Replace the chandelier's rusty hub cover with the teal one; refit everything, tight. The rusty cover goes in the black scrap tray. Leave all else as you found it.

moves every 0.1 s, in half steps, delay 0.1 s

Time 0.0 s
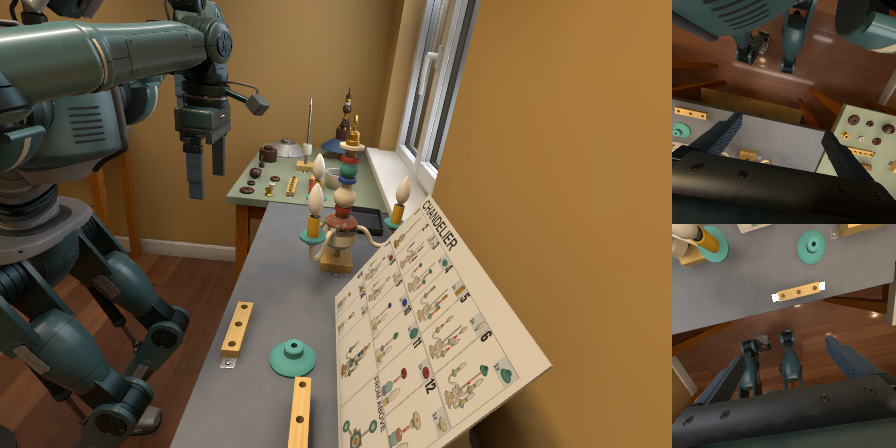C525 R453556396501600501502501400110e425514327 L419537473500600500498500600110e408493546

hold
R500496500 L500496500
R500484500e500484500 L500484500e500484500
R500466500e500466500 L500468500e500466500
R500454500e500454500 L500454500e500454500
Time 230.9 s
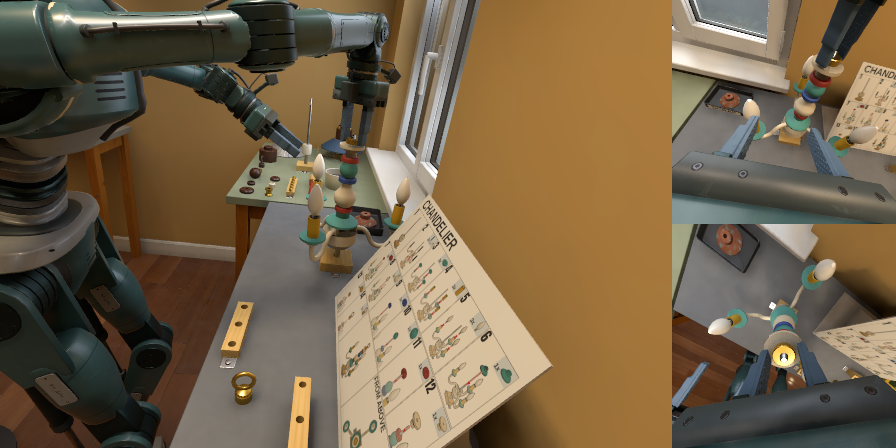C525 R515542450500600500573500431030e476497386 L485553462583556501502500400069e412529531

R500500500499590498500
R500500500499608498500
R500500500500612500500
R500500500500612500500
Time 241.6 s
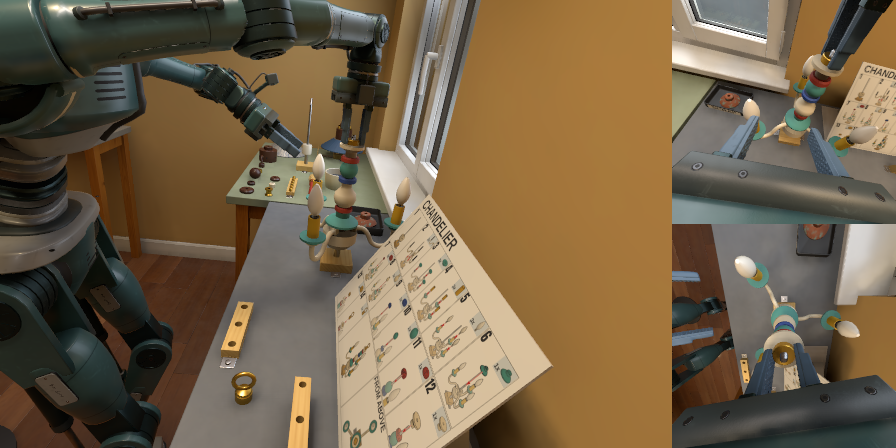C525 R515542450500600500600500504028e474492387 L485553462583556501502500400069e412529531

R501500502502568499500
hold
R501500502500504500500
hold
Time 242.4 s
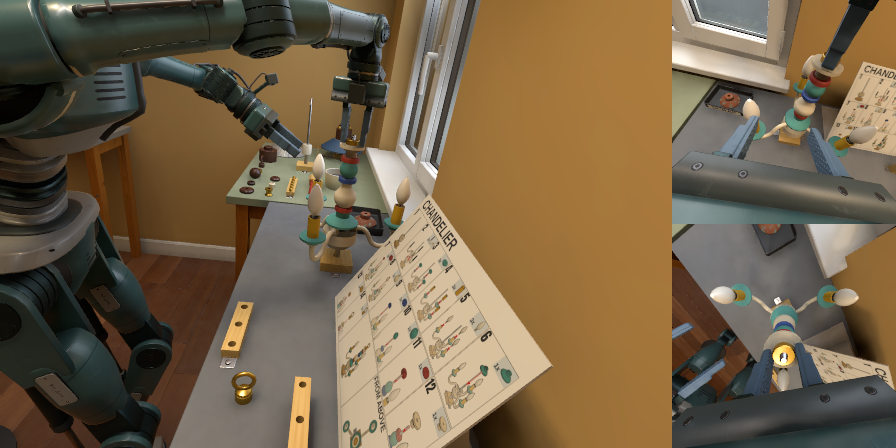C525 R515542450500600500598500478038e474492387 L485553462583556501502500400069e412529531

R499500498500410500500
R499500498500392500500
R500500500501388502500
R500500500501388502500
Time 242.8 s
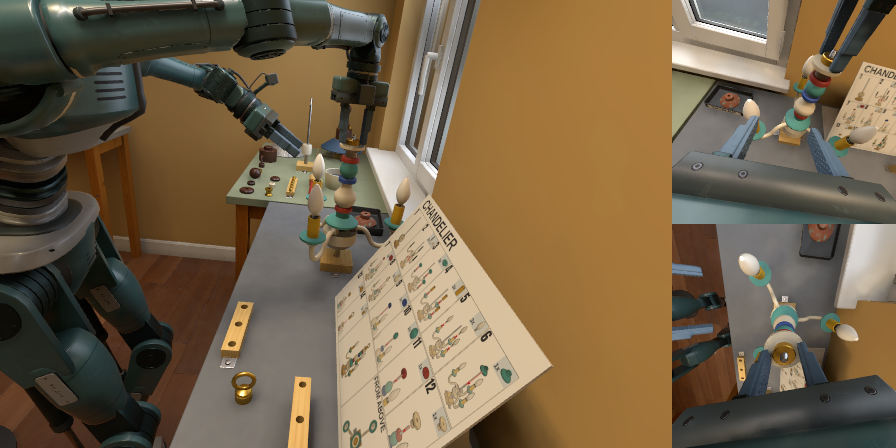C525 R515542450500600500587500548038e475493386 L485553462583556501502500400069e412529531

R500500500501388502500
R500500500500386500500
R500500500500388500500
R500500500500388500500
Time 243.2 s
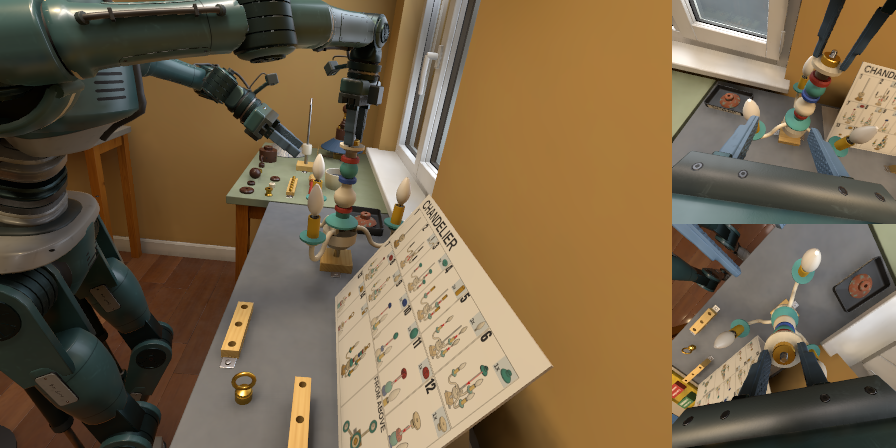C525 R515542450500600500524500597038e475494386 L485553462583556501502500400069e412529531

R500500500501386502500
R500500500501386502500
R501500502500388500500
R500500500500388500500
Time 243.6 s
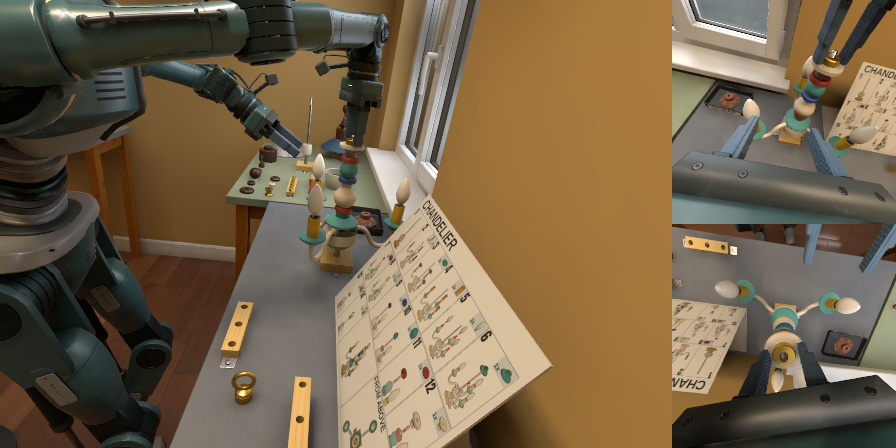C525 R515542450500600500445500583038e475495386 L485553462583556501502500400069e412529531

R500500500500388500500
R500500500501388502500
R500500500501386502500
R500500500500386500500
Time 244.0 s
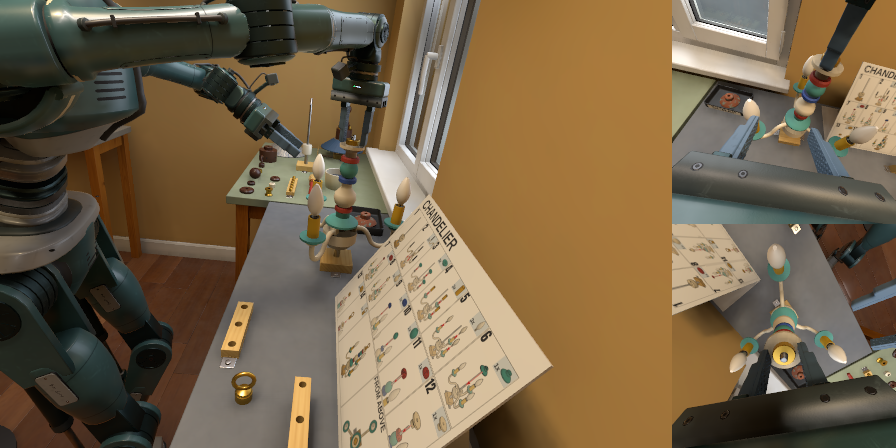C525 R515542450500600500401500516038e476495386 L485553462583556501502500400069e412529531

R500500500500388500500
R500500500501388502500
R500500500501388502500
R500500500500388500500
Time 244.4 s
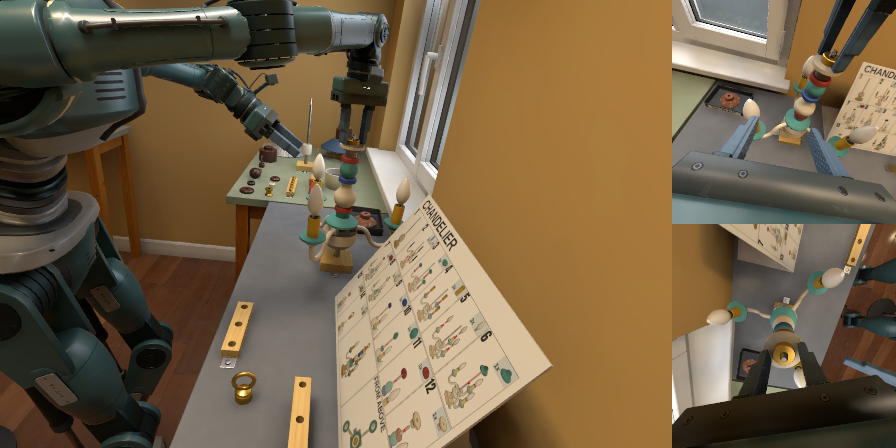C525 R515542450500600501421500438038e476496386 L485553462583556501502500400069e412529531

R500502500500388500500
R500500500498388501500
R500500500498388501500
R500500500501386502500
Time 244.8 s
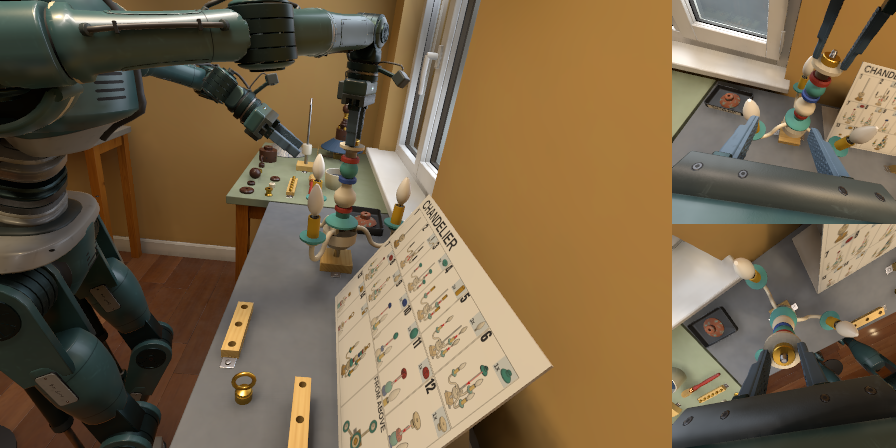C525 R515542450500600500491500400038e476497386 L485553462583556501502500400069e412529531

R500500500501386502500
R500500500500388500500
R498500501500396500500
R500500500500434500500
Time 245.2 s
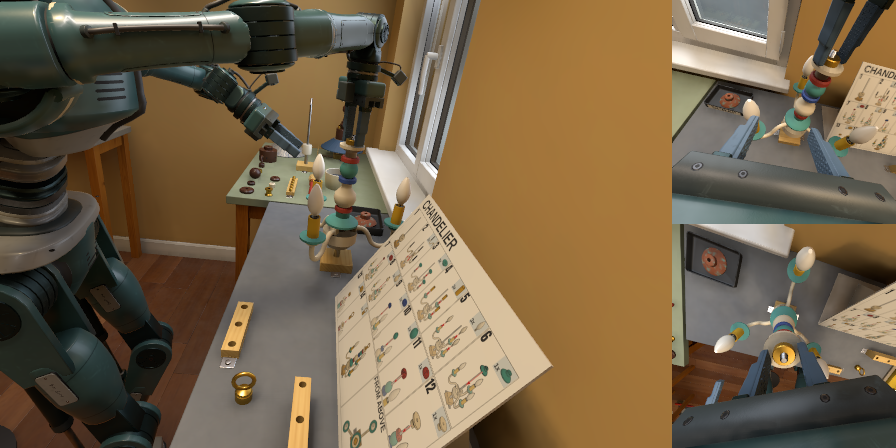C525 R515542450500600500571500429038e476497386 L485553462583556501502500400069e412529531

R502500499500474500500
hold
hold
R500500500500506500462
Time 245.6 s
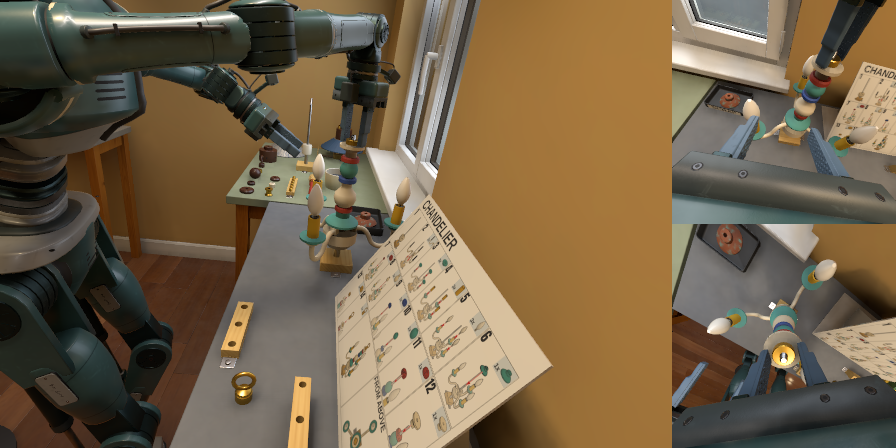C525 R515542450500600500574500433038e476497386 L485553462583556501502500400069e412529531

R500500500500516500500
R500500500500552500500
R500500500500590500500
R500500500500608500500
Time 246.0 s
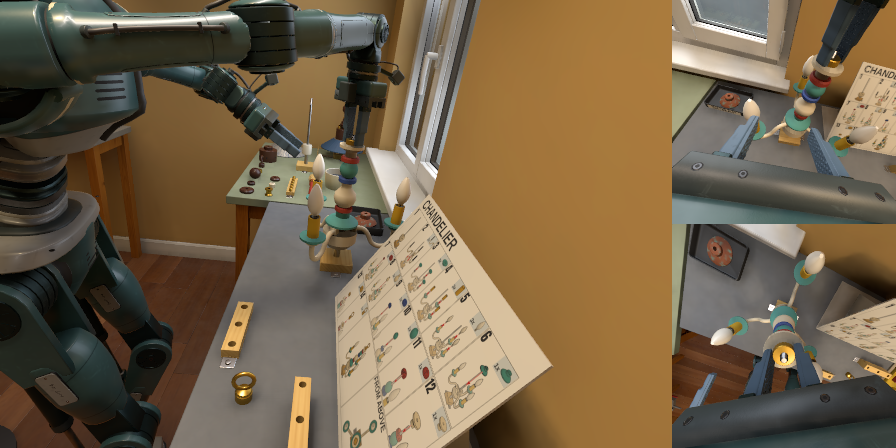C525 R515542450500600500546500411028e476497386 L485553462583556501502500400069e412529531

R500500500499612498500
R500500500499612498500e498488504
R500500500499612498500
R500500500499612498500
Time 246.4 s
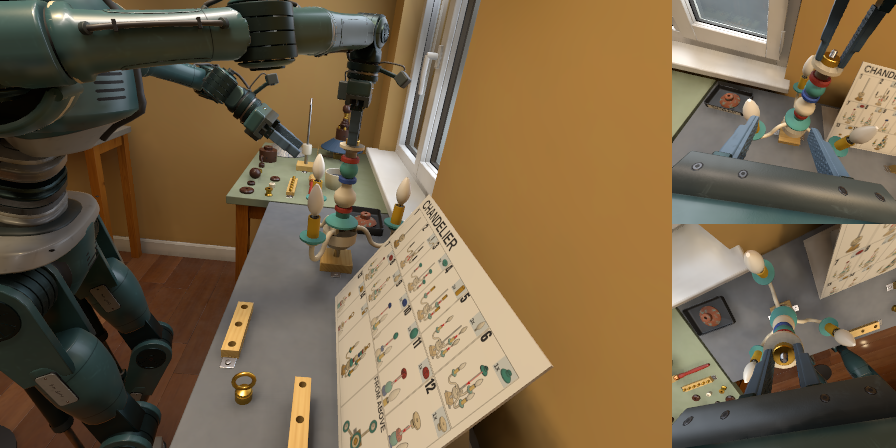C525 R515542450500600500466500406028e476496386 L485553462583556501502500400069e412529531

R500500500499614498500
R500500500499614498500
R500500500499614498500
R500500500499612498500
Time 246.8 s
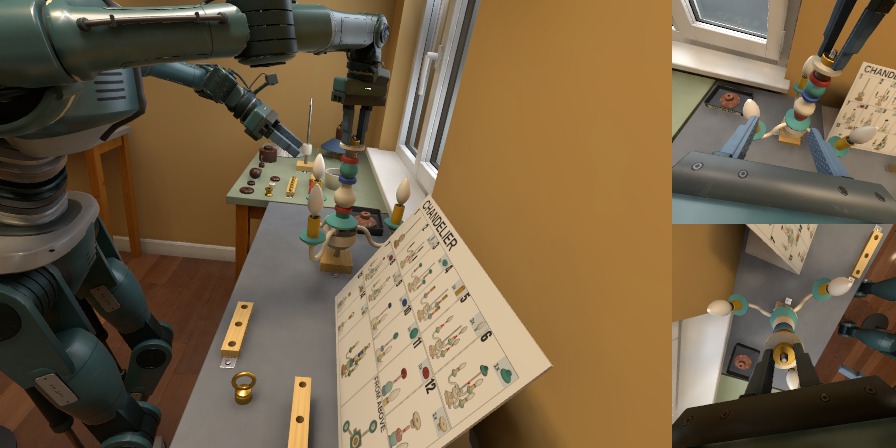C525 R515542450500600500408500461028e476495386 L485553462583556501502500400069e412529531

R500500500500612500500
R500500500500612500500
R500500500499614498500
R500500500499614498500
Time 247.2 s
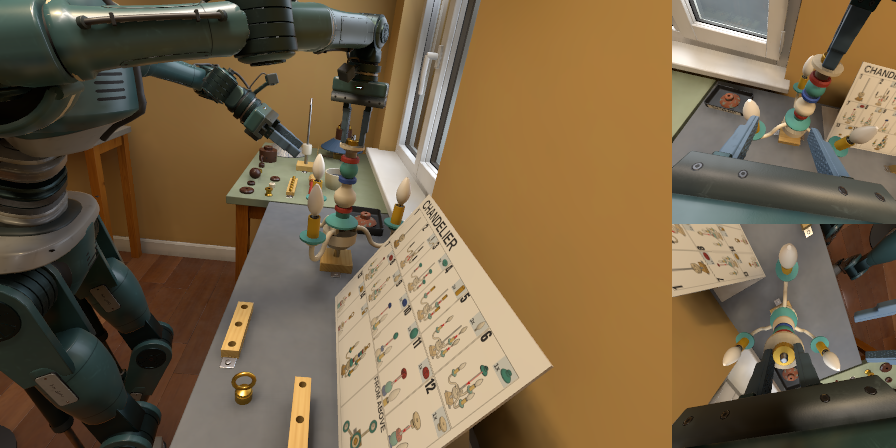C525 R515542450500600500409500541028e475495386 L485553462583556501502500400069e412529531

R500500500499612498500
R500500500499612498500
R500500500499612498500
R500500500499614498500
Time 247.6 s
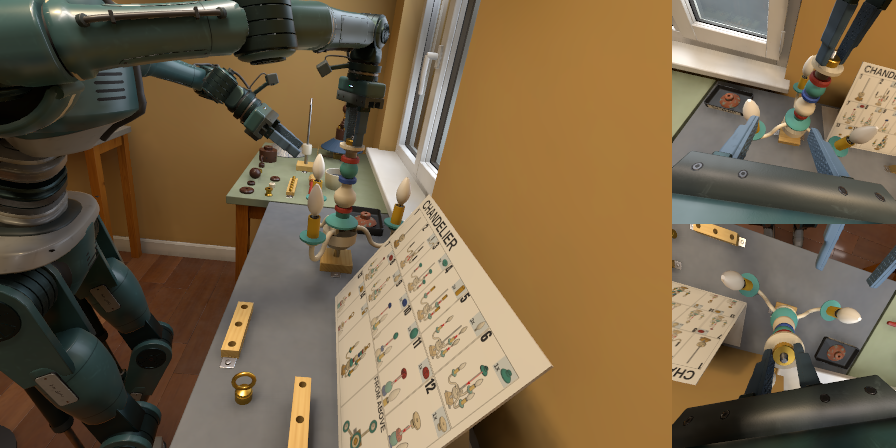C525 R515542450499600501468499595028e475494386 L485553462583556501502500400069e412529531

R500500500499614498500
R500500500497614500500
R500500500497612500500
R500500500497612500500
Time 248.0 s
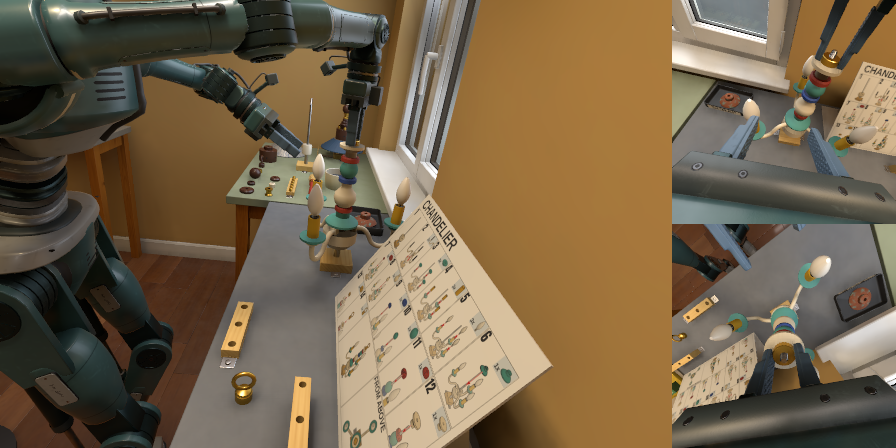C525 R515542450500600501548500588028e475493386 L485553462583556501502500400069e412529531

R500500500497612500500
R500500500499612498500
R500500500499614498500
R500500500499614498500
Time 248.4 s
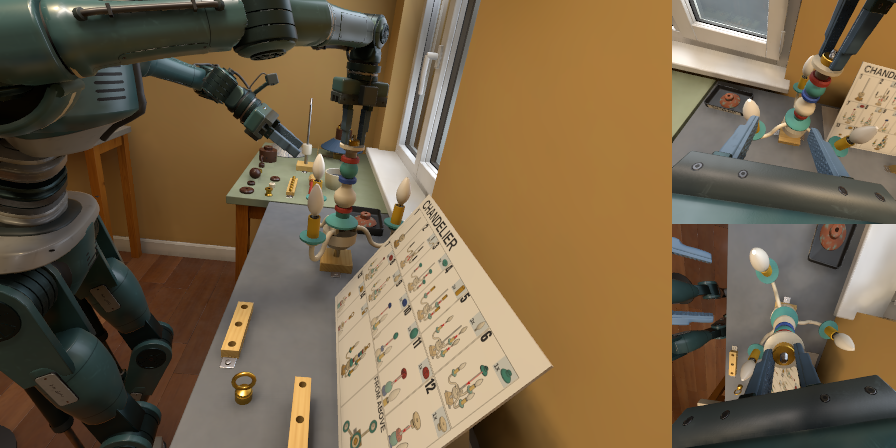C525 R515542450500600500597500524028e475492386 L485553462583556501502500400069e412529531

R500500500500606500500
R500500500500566500500
R500500500500524500500
R500500500500504500500
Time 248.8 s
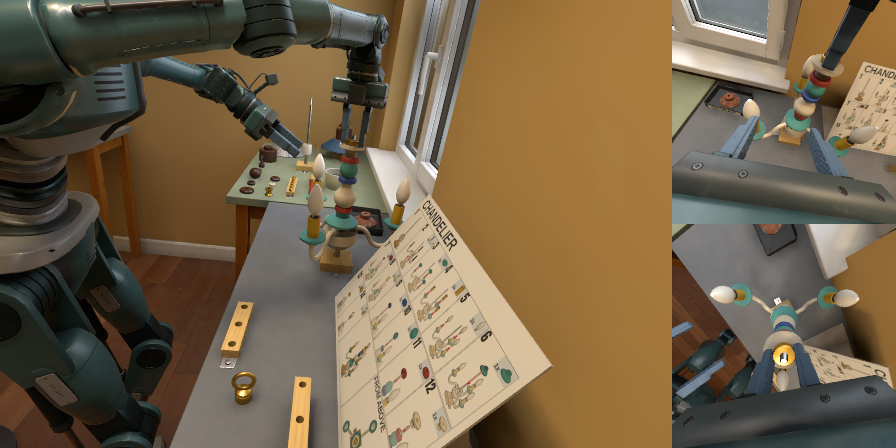C525 R515542450500600500597500474028e475492386 L485553462583556501502500400069e412529531

hold
R500500500500500500510
R500500500500496500500
R500500500500486500500
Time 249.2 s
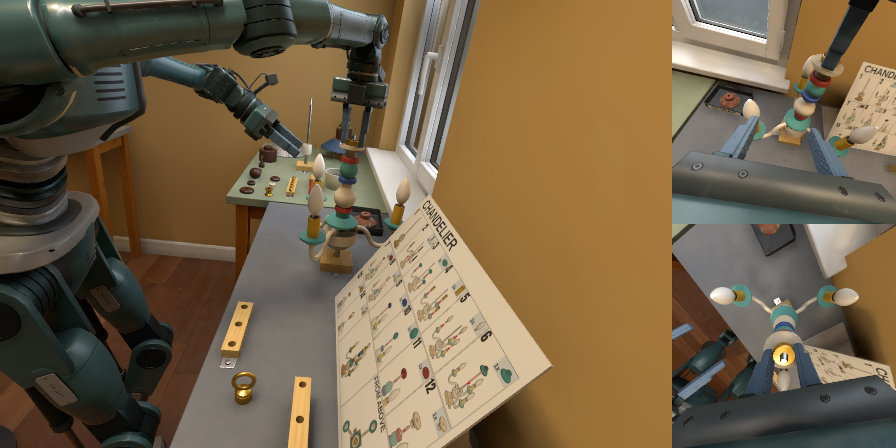C525 R515542450500600500597500475037e475492386 L485553462583556501502500400069e412529531

R500500500500450500500
R500500500500412500500
R502500499500392500500
R500500500500390500500
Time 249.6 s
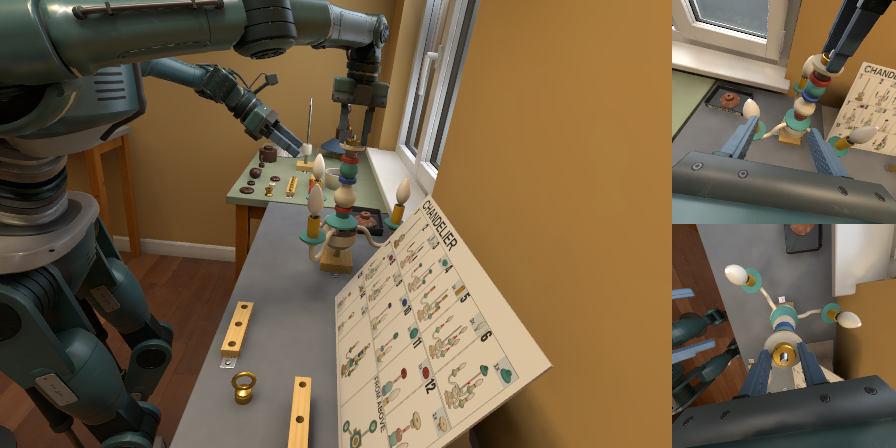C525 R515542450500600500596500529038e475492386 L485553462583556501502500400069e412529531

R500500500500390500500
R500500500498388501500
R500500500500388503500
R500500500501388502500
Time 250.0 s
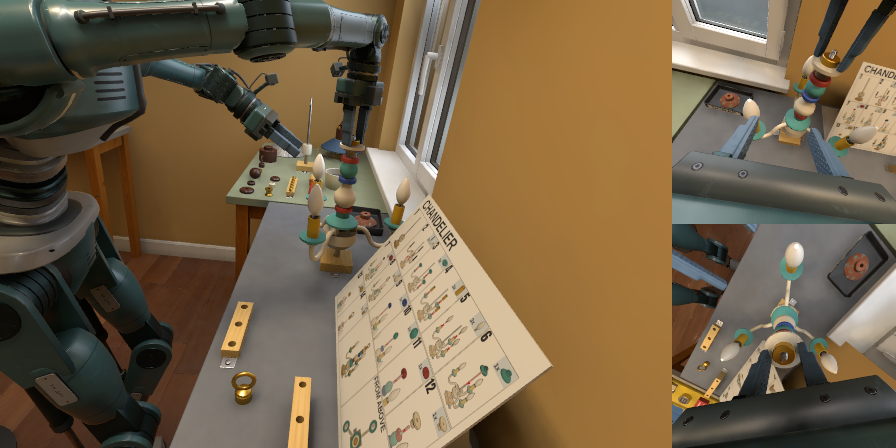C525 R515542450500600500535500594038e475494387 L485553462583556501502500400069e412529531

R500500500501390502500
R500500500500390500500
R500500500500388500500
R500500500501388502500
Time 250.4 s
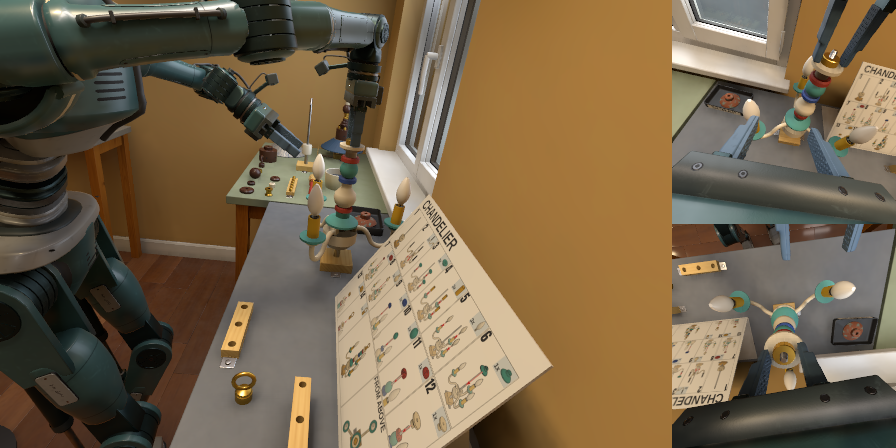C525 R515542450500600500466500594038e475494386 L485553462583556501502500400069e412529531

R500500500501390502500
R500500500500390500500
R500500500500388500500
R500500500501388502500
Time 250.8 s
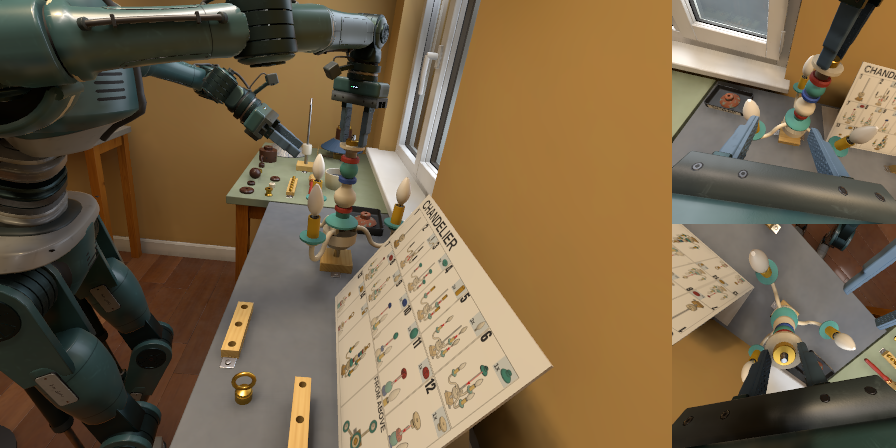C525 R515542450500600500408500539038e475495386 L485553462583556501502500400069e412529531

R500500500501390502500
R500500500500396500500
R500500500500434500500
hold
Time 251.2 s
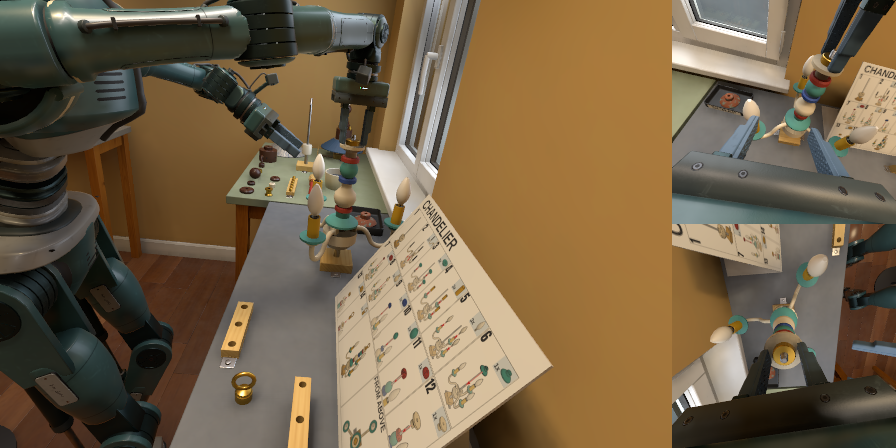C525 R515542450500600500404500471038e476496386 L485553462583556501502500400069e412529531

R500500500500496500500
hold
hold
R501500502500504500462
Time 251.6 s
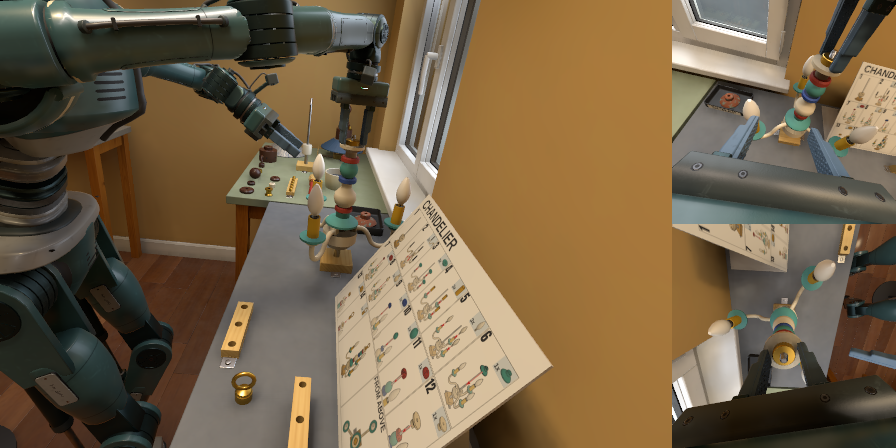C525 R515542450500600500404500471038e476496386 L485553462583556501502500400069e412529531

R501500502500514500500
R500500500500548500500
R500500500500584500500
R500500500500602500500
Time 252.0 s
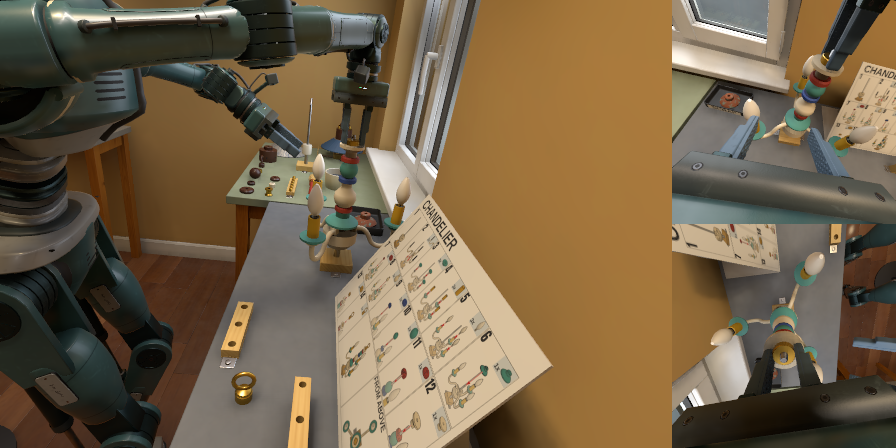C525 R515542450500600500400500503028e475496386 L485553462583556501502500400069e412529531

R500500500499606498500e497490500
R500500500499606498500
R500500500499604498500
R500500500499604498500
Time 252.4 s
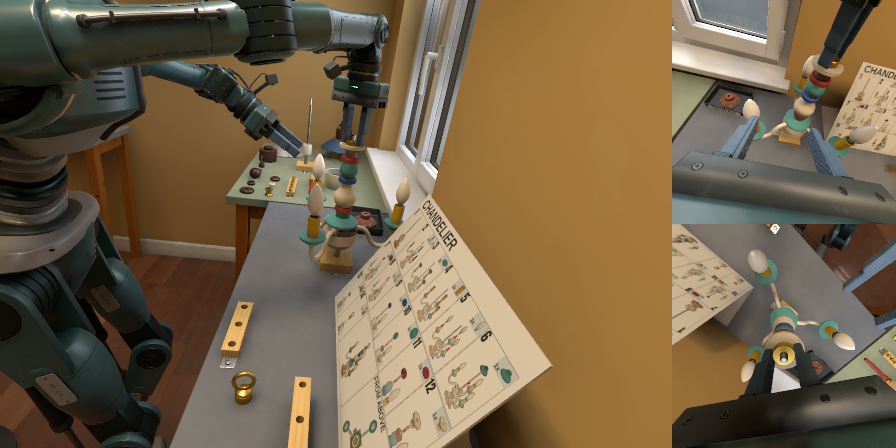C525 R515542450500600500431500572028e475494386 L485553462583556501502500400069e412529531

R500500500499606498500
R500500500499606498500
R500500500499606498500
R500500500499606498500
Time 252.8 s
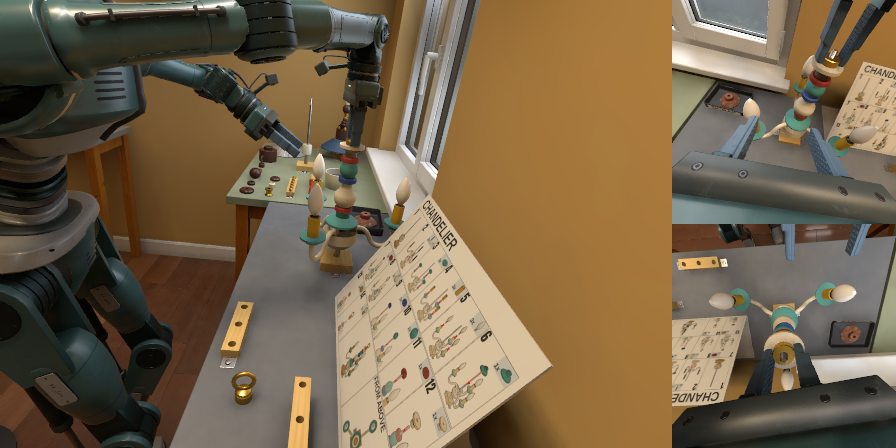C525 R515542450500600501510499600028e475494386 L485553462583556501502500400069e412529531

R500500500499606498500
R500500500499606498500
R500500500500606500500
R500500500500606500500
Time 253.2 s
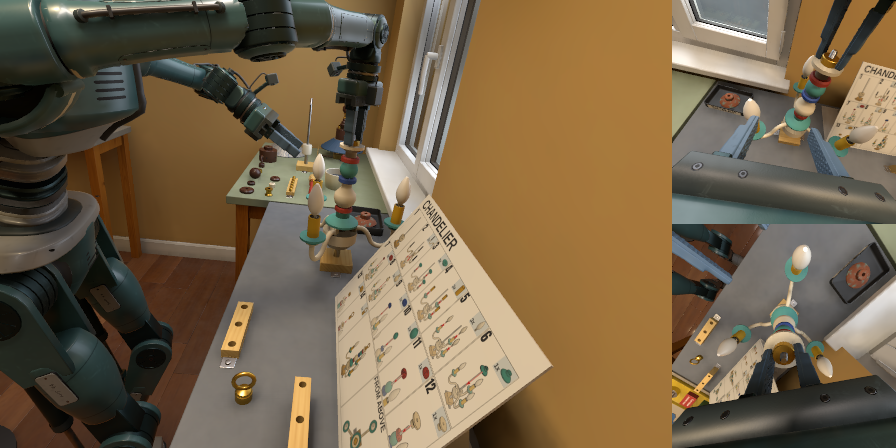C525 R515542450500600500575500566028e475493386 L485553462583556501502500400069e412529531

R500500500500600500500
R500500500500566500500
R501500502500528500500
hold
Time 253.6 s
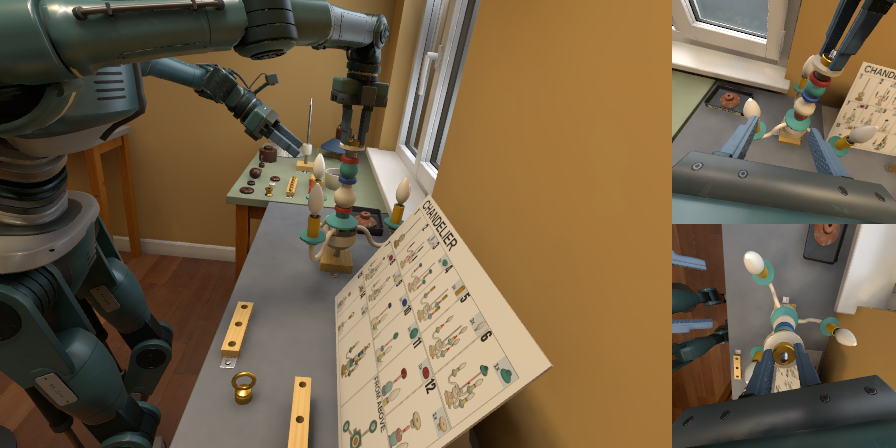C525 R515542450500600500594500534028e475492386 L485553462583556501502500400069e412529531

hold
R500500500
hold
R500500500500504500526
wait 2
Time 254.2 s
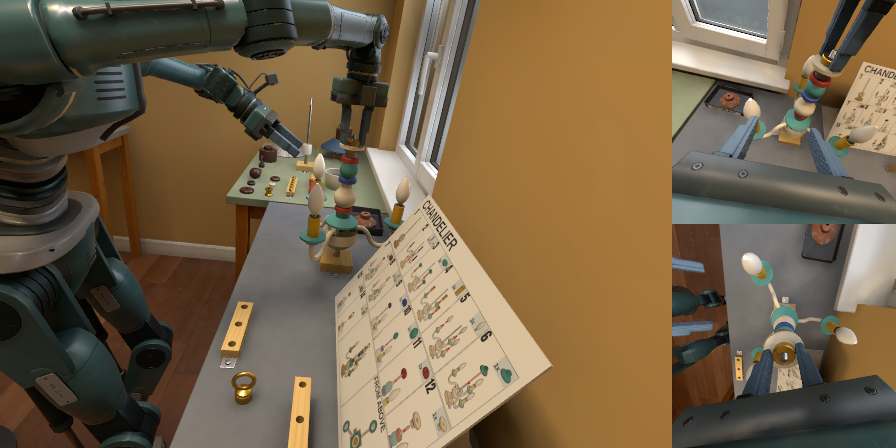C525 R515542450500600501594500533041e475492386 L485553462583556501502500400069e412529531

hold
hold
hold
R500494500
R500482500
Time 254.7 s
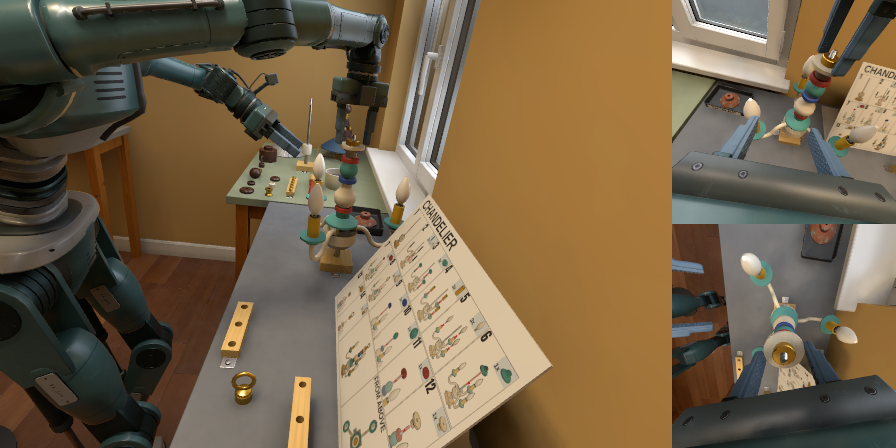C525 R515542450500600500595500532054e475492386 L485553462583556501502500400069e412529531

R500464500500494500500
R499448498498482501500
R495446484500474500500
R485460456500470500500
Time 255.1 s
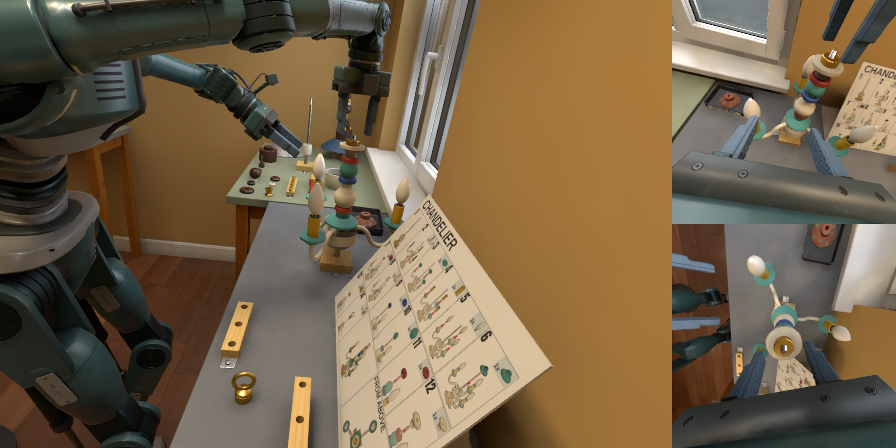C525 R515534449500600500592500540054e474488386 L485553462583556501502500400069e412529531

R479480427500470500500
R472496407500472500500e525472378
R466502399501472502500
R463506395500470503500
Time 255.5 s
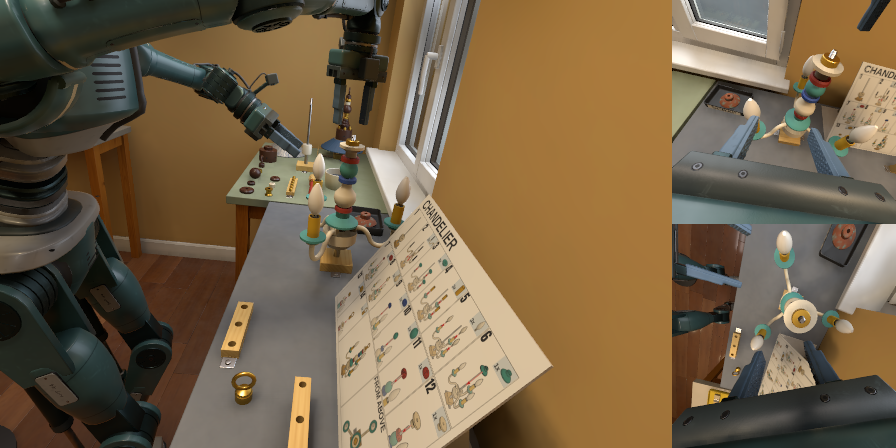C525 R510530434501600500581499559054e478482362 L485553462583556501501500400069e412529531

R463506395500470503500
R465506394498472501500
R466506396498472501500
R466506396498470501500
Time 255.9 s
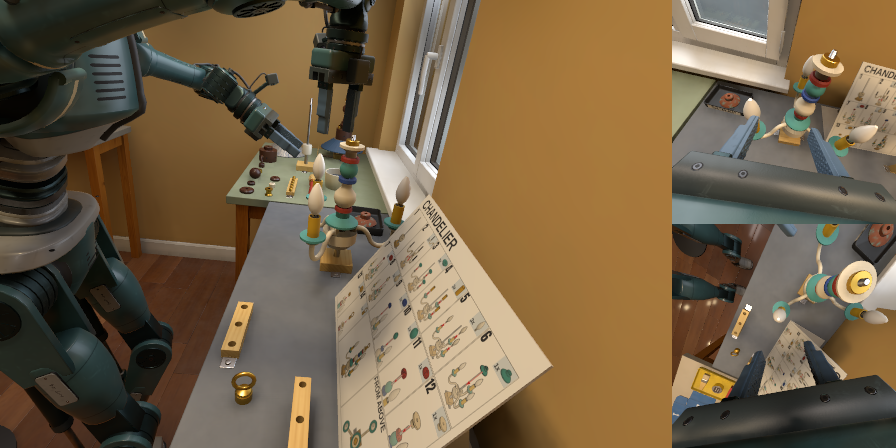C525 R502531411501600500567499575054e477483337 L485553462583556501501500400069e412529531

R466506396500470503500
R465506394501470502500
R465506394500472500500
R465504397498472501500
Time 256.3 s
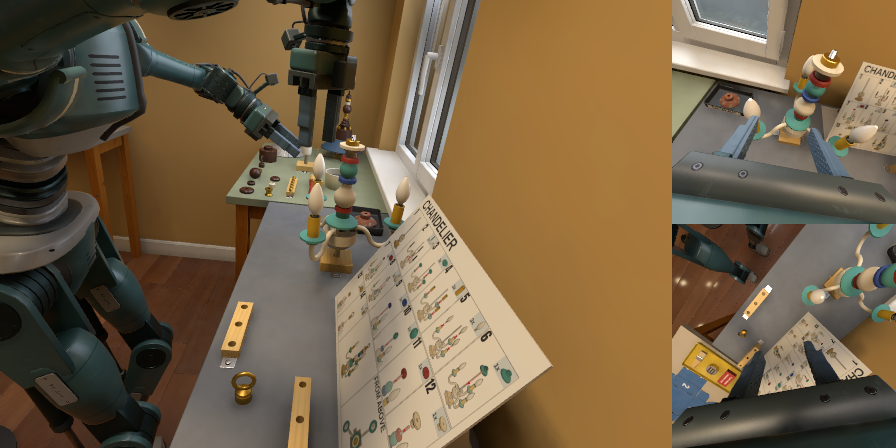C525 R495532389500600501549499587054e470487315 L485553462583556501501500400069e412529531

R466506399498470501500
R466508396498470501500
R467516398498472501500
R468528402500472503500
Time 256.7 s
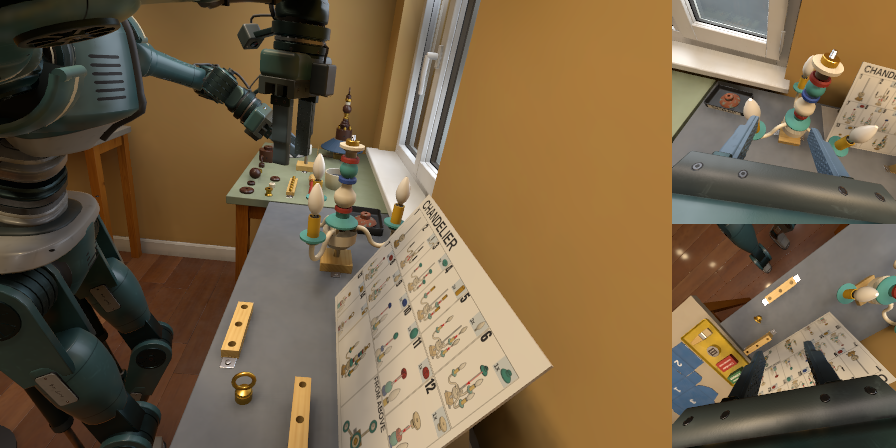C525 R488534367501600500529500596054e457495297 L485553462583556501501500400069e412529531

R469548414500470503500
R474570427500470500500
R482586449500472500500
R488596467498472501500
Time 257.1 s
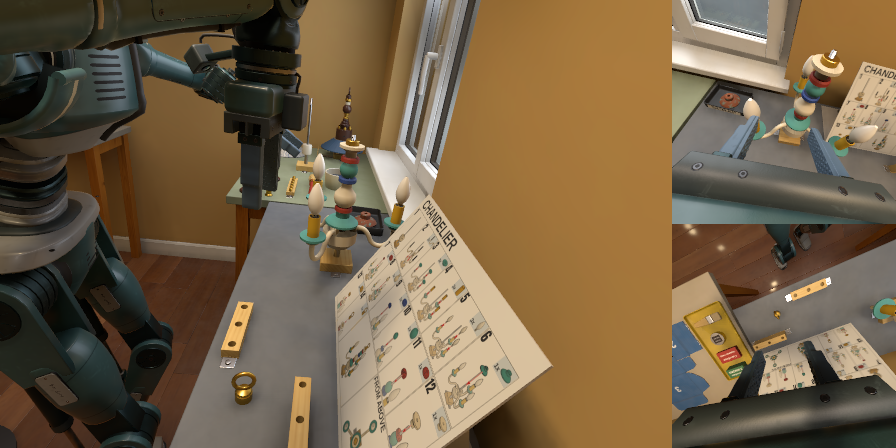C525 R482546350500600500508500600054e442505285 L485553462583556501501500400069e412529531

R495602484498470501500
R498606494500470500500
R499606498500472500500
R499606498500472500500e508510504
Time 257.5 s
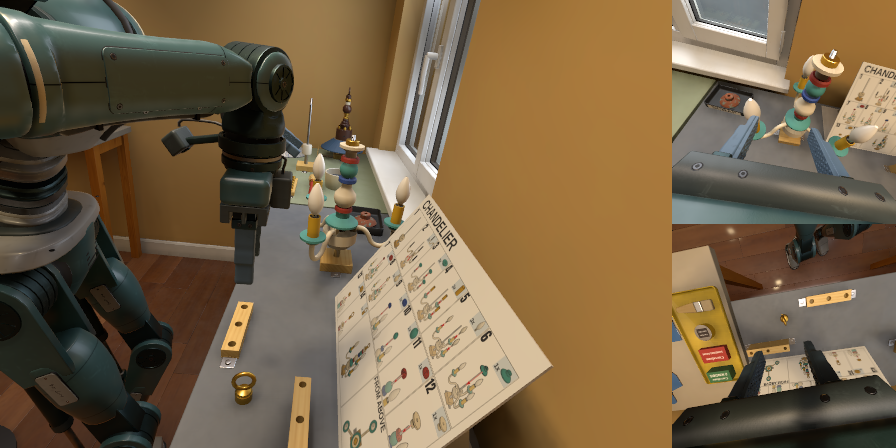C525 R481568347500600500486500599054e440509284 L485553462583556501502500400069e412529531

R500604500502472499500e518508507
R500604500502470499500e523512511
R500600500500470500500e525516514
R500592500500472500500e529514516
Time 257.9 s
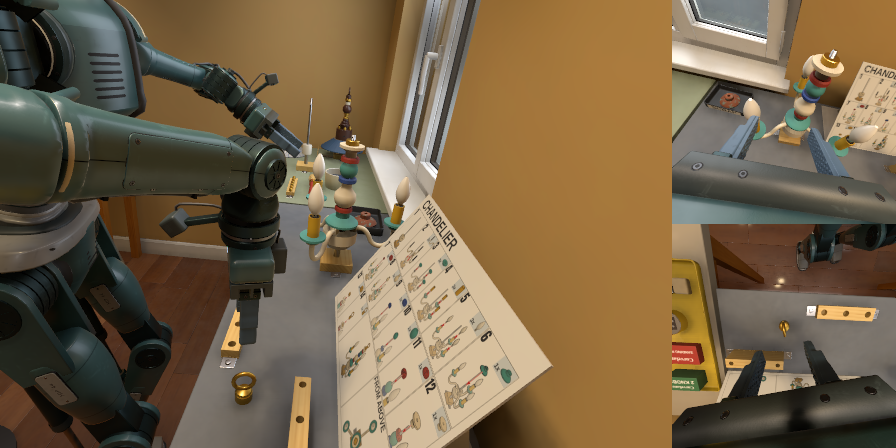C525 R481590347499600500465500594054e445512286 L485554462583556501502500400069e412530531

R497574500502472499500
R500550500502472499500
R500528500500478500500
hold
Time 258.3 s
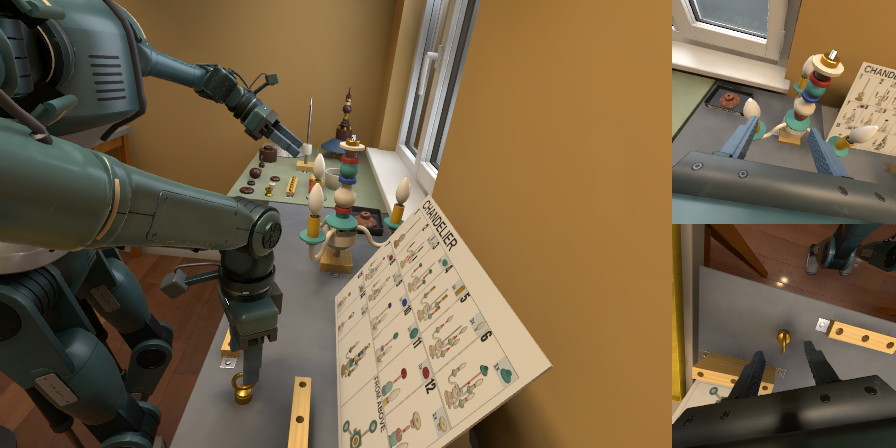C525 R481604347500600500447500585054e449514289 L485553462583556501502500400069e412529531

hold
hold
hold
R500510500500492500500
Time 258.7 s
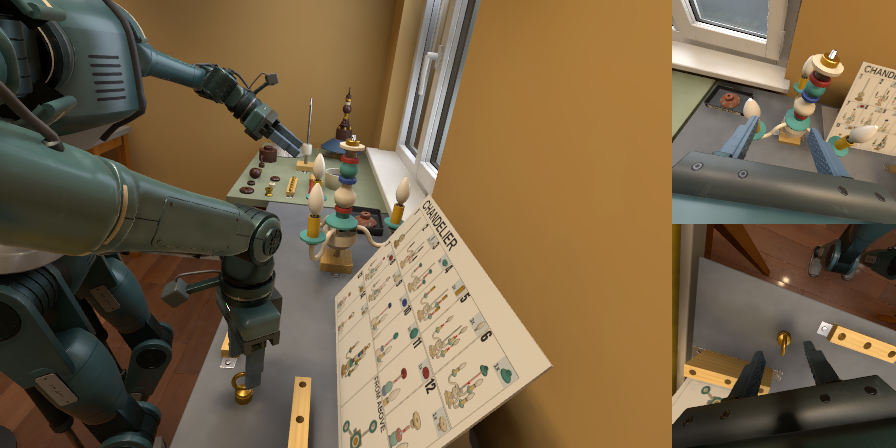C525 R481605347500600500445500583054e449514289 L485553462583556501502500400069e412529531

R500524500500484500500
R500542500500482500500
R500552500500484500500
R500546500500484500500
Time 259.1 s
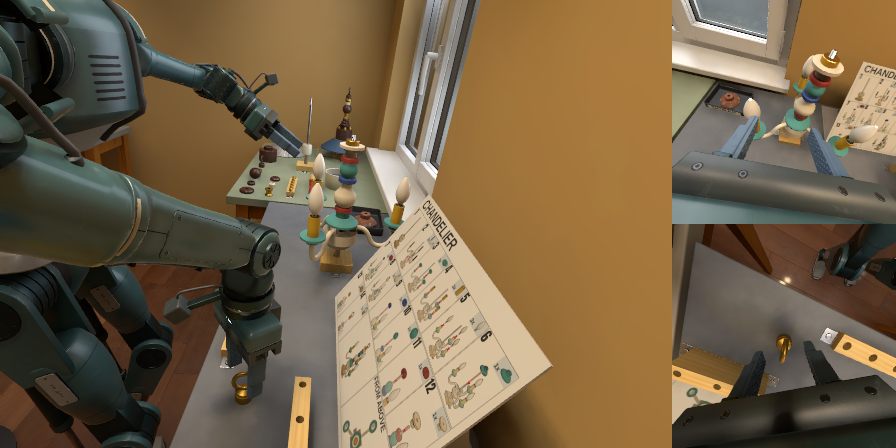C525 R481613347499600500435500576054e452516291 L485553462583556501502500400069e412529531

R500534500502482499500
R499526498502482499500
R499520498500484500500
R500510500500490500500
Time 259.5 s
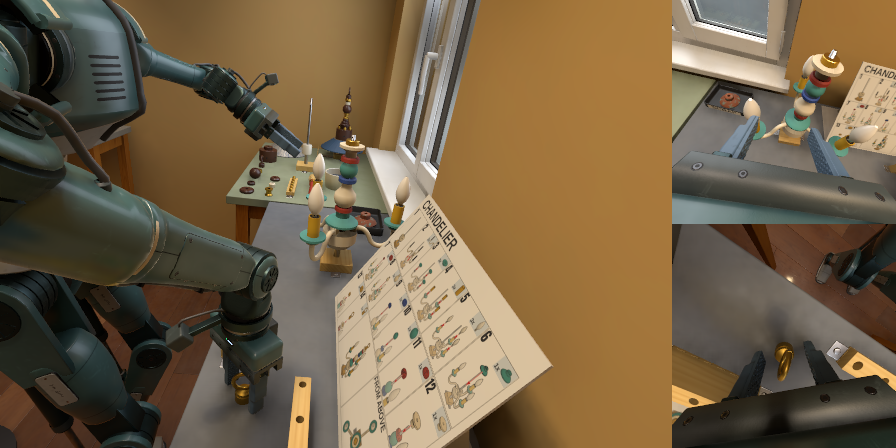C525 R481619347500600500426500567054e454518293 L485553462583556501502500400069e412529531

hold
R500500500
hold
R500500500500500500460
R500500500500500500460
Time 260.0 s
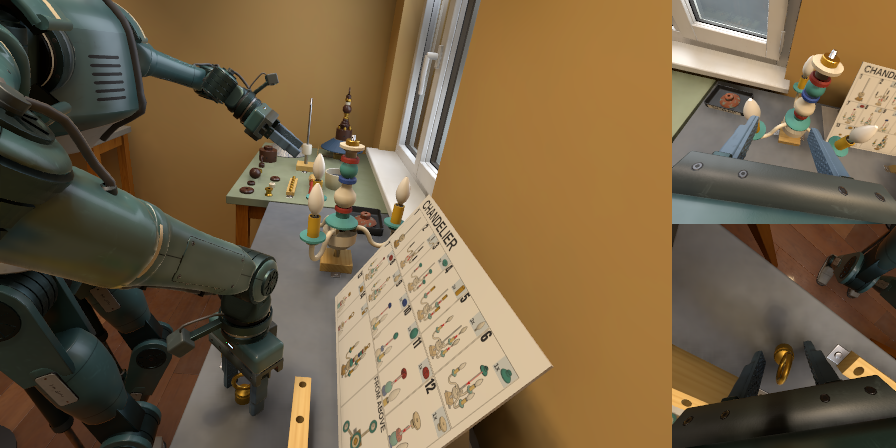C525 R481619347500600500425500566054e454519293 L485553462583556501502500400069e412529531

R500500500500500500460
R500500500500500500460
R500500500500500500464
hold
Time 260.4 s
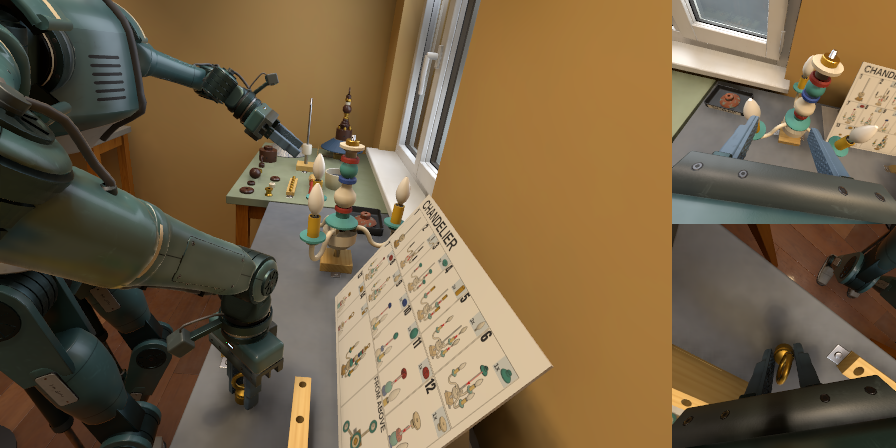C525 R481619347500600500425500566025e454519293 L485553462583556501502500400069e412529531

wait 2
R500498500
R500488500
R500470500
R501444502
